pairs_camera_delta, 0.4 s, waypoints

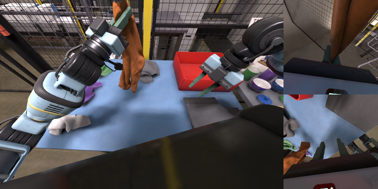R 222 -22 380, -34 56 76, 63 73 -25, 39. L -45 -240 278, 55 -83 8, -79 -49 36, 4. Base. Head -14 54. Camera 499, 0 -58 -81

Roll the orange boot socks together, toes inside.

R: position x=+0 y=+0 z=+0 | L: position x=-52 y=+6 z=-3 rotation rx=-0.1 ry=-2.5 rz=-3.3 grip=-4 | base forward=-3 left=-12 turn_left=-3.9 | head pan=+0.0 tilt=-0.1
